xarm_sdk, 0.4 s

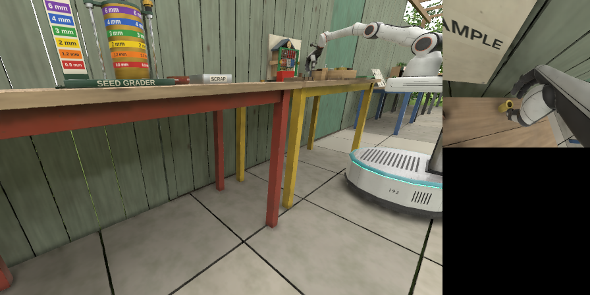R 872 -322 905, 0 0 -100, 82 -57 0, 41, tips 22 35 177, 34 97 178, 9 98 178, -14 57 94, -30 55 84. Base. Camera -13 1714 807, 70 -63 -33, -68 -74 -2
arm.set_servo_cartesian([871.6, -321.9, 905.1, -179.9, -0.1, 55.1])
arm.set_gripper_position(257)
arm.move_thumb(21.7, 35.0, 176.9)
arm.move_index(34.1, 97.1, 178.0)
arm.move_middle(9.0, 97.9, 178.1)
arm.move_ring(-13.8, 57.4, 93.7)
arm.move_little(-30.0, 55.4, 84.3)
base.move(0.0, 0.0, 0.0)

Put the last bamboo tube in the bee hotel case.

arm.set_servo_cartesian([872.3, -321.4, 901.2, -179.9, -0.1, 55.1])
arm.set_gripper_position(258)
arm.move_thumb(21.9, 35.4, 176.9)
arm.move_middle(8.9, 98.2, 178.1)
arm.move_ring(-13.8, 57.4, 93.8)
arm.move_little(-30.3, 55.5, 84.0)
base.move(0.1, 0.2, 0.0)
